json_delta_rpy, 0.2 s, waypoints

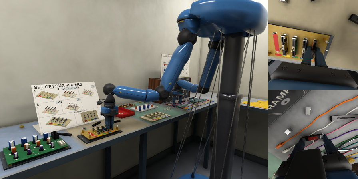R 466 -329 15, 0 0 -100, -37 -93 0, 66. L 320 612 32, -1 0 -100, 0 -100 0, 16. Base. Camera -473 1162 408, 72 -68 -15, -68 -73 2

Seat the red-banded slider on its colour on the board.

{"right": {"position": {"x": -0.3, "y": 22.2, "z": 68.6}, "rotation": {"roll": -0.2, "pitch": -0.5, "yaw": -0.1}, "grip": 0.60}, "left": {"position": {"x": 0.5, "y": -0.1, "z": 49.9}, "rotation": {"roll": -0.1, "pitch": -0.8, "yaw": -0.3}}, "base": {"forward": -0.1, "left": 0.8, "turn_left": 0.0}}
